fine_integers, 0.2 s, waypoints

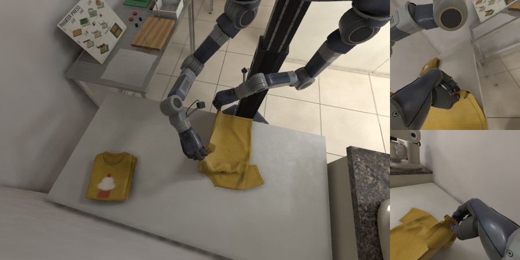R 579 -234 231, 0 44 -90, 88 43 21, 0, tips 16 42 122, 21 57 125, 4 57 125, -12 54 122, -27 55 109. L 264 -223 144, 0 -21 -98, -34 92 -20, 0, tips 15 -42 123, 22 -56 125, 4 -56 125, -12 -52 121, -28 -53 109. Base. Camera 825 -191 943, -42 -13 -90, -25 97 -3
57909,-23448,23114,-14655,-24504,-5619,4,1561,4193,12226,2099,5731,12480,432,5663,12475,-1209,5361,12190,-2736,5537,10934,26438,-22336,14396,5254,-30406,3238,0,1468,-4203,12298,2157,-5622,12535,384,-5623,12456,-1225,-5153,12145,-2777,-5255,10916,0,0,0

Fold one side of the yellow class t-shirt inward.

57897,-25650,20777,-14737,-24957,-5113,0,1683,4892,11989,2059,5152,12284,443,5486,12397,-1210,5411,12190,-2729,5533,10935,26354,-24481,12012,4612,-30765,2307,0,1666,-5205,11897,2087,-4877,12269,401,-5363,12337,-1224,-5133,12139,-2770,-5253,10918,-16,-5,0
